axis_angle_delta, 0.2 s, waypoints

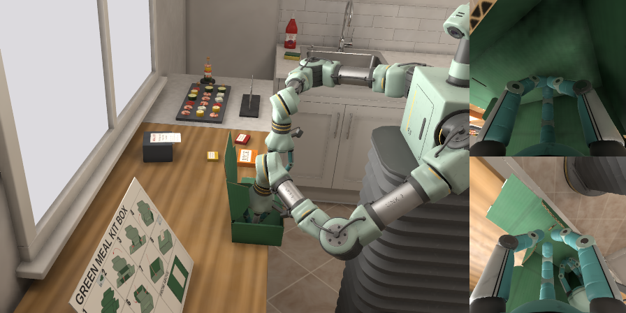R 462 -133 988, 1 0 -100, -25 97 0, 14, tips 0 -15 147, 13 7 147, -13 7 146. L 527 35 897, 14 -22 -97, 4 98 -21, 0, tips 0 6 144, 6 -5 146, -9 -5 147. Base. Camera 535 1204 1765, 4 -88 -48, -100 -8 5

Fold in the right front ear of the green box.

right position: 0.2 0.0 -0.1; rotation: 0.80 0.59 -0.08 0.1; gripper: 2.2; thumb: 0.0 -0.2 0.0; index: 0.7 0.4 0.0; middle: -0.7 0.5 0.0
left position: 0.0 -0.1 -1.8; rotation: 0.55 0.83 0.11 0.6; gripper: 1.5; thumb: 0.0 1.6 0.8; index: 0.9 0.9 0.3; middle: 0.0 0.0 0.0
base: 0.0 0.0 0.0
